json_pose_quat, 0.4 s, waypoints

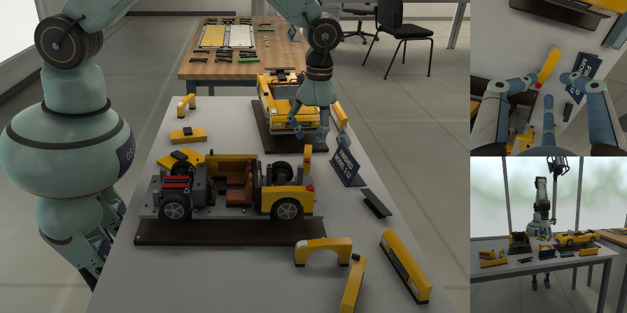R 566 -53 110, 0 0 -100, 98 -22 0, 41, tips 0 -29 146, 25 15 147, -24 14 146. Base. Camera 390 -942 550, -2 87 -49, 100 2 0
{"arm": {"position": [0.566, -0.053, 0.110], "rotation": [0.001, -0.780, -0.626, 0.000], "gripper": 0.041, "thumb": [0.000, -0.029, 0.146], "index": [0.025, 0.015, 0.147], "middle": [-0.024, 0.014, 0.146]}, "base": [0.000, 0.000, 0.000]}

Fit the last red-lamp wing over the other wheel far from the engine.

{"arm": {"position": [0.565, -0.052, 0.069], "rotation": [-0.001, -0.772, -0.636, -0.001], "gripper": 0.040, "thumb": [0.000, -0.028, 0.146]}}
